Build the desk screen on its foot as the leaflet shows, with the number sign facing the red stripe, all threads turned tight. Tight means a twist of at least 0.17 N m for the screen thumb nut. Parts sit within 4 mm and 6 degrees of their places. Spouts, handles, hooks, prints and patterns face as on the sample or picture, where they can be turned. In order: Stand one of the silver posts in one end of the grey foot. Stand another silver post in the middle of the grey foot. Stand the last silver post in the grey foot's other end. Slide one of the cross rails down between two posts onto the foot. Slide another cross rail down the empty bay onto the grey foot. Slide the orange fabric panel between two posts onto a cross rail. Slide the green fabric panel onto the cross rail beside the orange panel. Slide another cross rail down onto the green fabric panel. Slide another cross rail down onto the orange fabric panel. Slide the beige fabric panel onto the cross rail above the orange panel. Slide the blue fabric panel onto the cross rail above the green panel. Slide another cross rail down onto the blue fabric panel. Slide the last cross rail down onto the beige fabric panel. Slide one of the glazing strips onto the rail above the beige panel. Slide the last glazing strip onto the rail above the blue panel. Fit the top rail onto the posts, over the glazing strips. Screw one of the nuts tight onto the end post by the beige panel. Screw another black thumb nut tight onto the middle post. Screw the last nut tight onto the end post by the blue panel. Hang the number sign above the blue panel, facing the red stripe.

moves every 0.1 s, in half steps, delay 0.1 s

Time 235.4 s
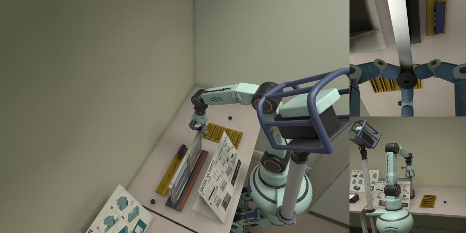C546 R522754467499600500464500593021t500481631i516509631m484508631e585656420

R500498500500610500500
R500500500500608500500
R500500500500608500500
R500498500500608500500
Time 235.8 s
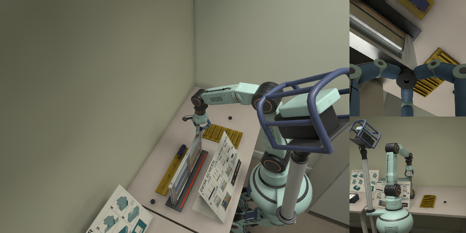C546 R522754467499600500552501585021t500480631i516509631m484508631e585656420

R500498500500608500500
R498500499500610500500
R497498500500608500500
R497498500501608498500
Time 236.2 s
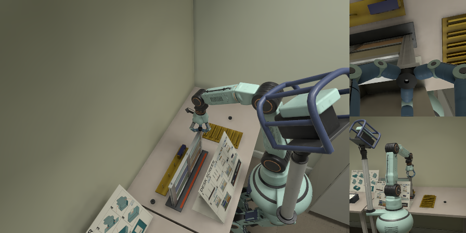C546 R522754467499600500598501520021t500481631i516509631m484508631e586655420

R497500500501602498500
R497498500500562500500
R499498502500522500500
hold
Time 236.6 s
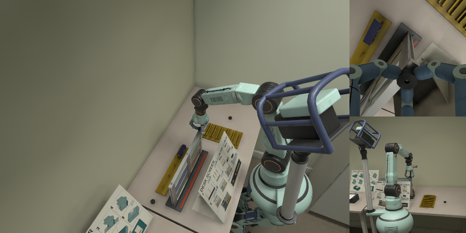C546 R522754466499600500593501463021t500481631i516509631m483508632e586655420

hold
R500500500500500500500
hold
hold
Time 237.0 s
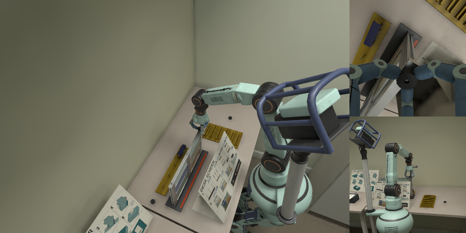C546 R522754466499600500592501461021t500481631i516509631m483508632e586655420

hold
R499500502500498500500t500505497i493495496m508495495
R496498502500494500500t500502499i497498498m504498498
R496498502500480500500t500499500i501500500m499500500
R499500502500462500500t500497500i502501500m498501500
R499500502500432500500t500495500i504501500m497501500
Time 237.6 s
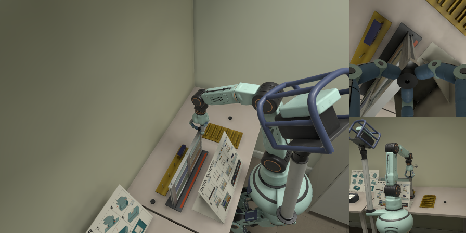C546 R522754467499600500596501472024t500480632i517510632m482509632e586655420

R500500500500406500500
R500500500500396500500t500498500i502501500
R500500500500394500500
R500500500500392500500
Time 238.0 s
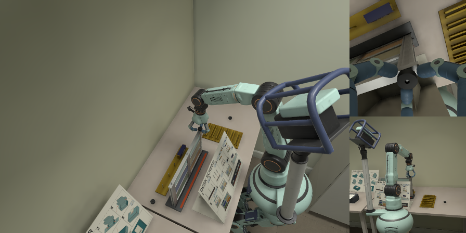C546 R522754467499600500592501539030t500476632i520511632m480510632e585655420

R500500500500394500500i501501500m499501500
R500500500500394500500m499502500
R500500500500392500500t500499501
R500500500500392500500i501501501
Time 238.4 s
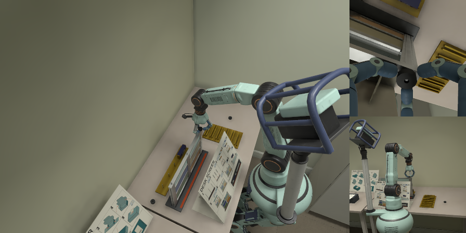C546 R522754467499600500536500593032t500476632i521512632m479511632e585655420

R500500500500394500500
R500500500500394500500
R500500500500394500500
R500500500500394500500
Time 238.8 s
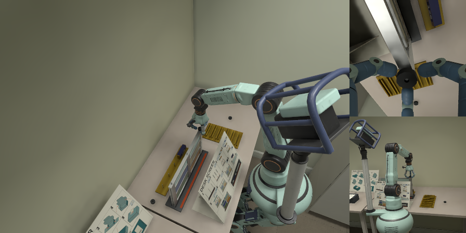C546 R522754467499600501458499591033t500475632i521513633m479512632e586655420

R500500500500392500500
R500500500500392500500
R500500500500394500500
R500500500500394500500
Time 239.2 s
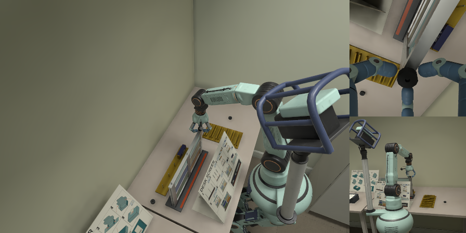C546 R522754467499600500405499533033t500475632i521513633m479512632e586655420

R500500500500394500500
R500500500500392500500
R500500500500394500500
R500500500501392498500
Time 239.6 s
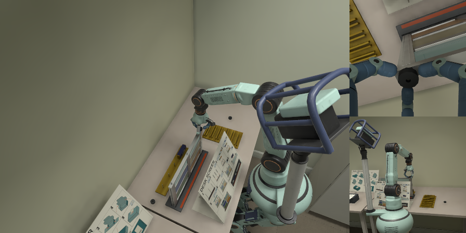C546 R522754467499600500411499455033t500475632i521513633m479512632e586655420

R500500500501394498500
R500500500500392500500
R500500500500394500500
R500500500500394500500
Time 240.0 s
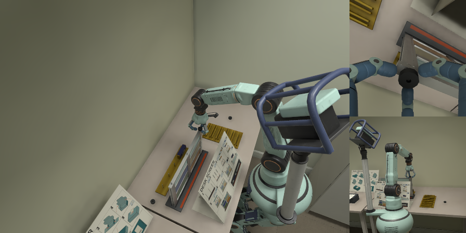C546 R522754467499600500470500405033t500475632i521513633m479512632e586655420

R500500500500394500500
R500500500500392500500
R500500500500400500500
R500500500500438500500
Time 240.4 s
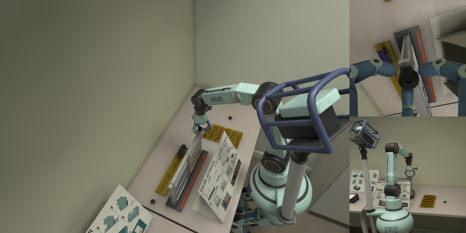C546 R522754467499600500547500412033t500475632i521513633m479512632e585655420

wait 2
R500500500500500500500
hold
Rt500506500i496497500m504498500
R500500500500502500500
